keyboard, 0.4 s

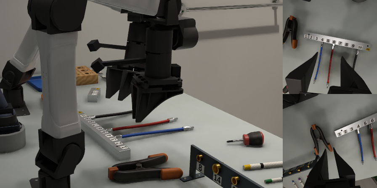R -3 358 983, -2 100 -1, -30 0 95, 21. L -63 368 1163, -13 94 -30, -48 20 85, 70. Camera 1278, 1 30 95, 100 -2 0

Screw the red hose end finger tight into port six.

esc
